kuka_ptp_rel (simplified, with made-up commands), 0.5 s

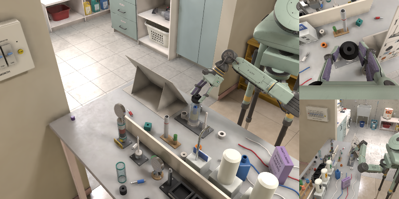R joints -33 109 58 123 92 88 -65, 629 -265 1087, 55 -31 -78, -50 -87 0, 54. Torso joints 619. Base. Camera 1626 188 1944, -61 -47 -64, -60 80 -1

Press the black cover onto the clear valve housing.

PTP_REL {A1 0.04, A2 -1.19, A3 2.40, A4 2.01, A5 2.00, A6 -1.55, A7 -1.42}
GRIP(41.7)
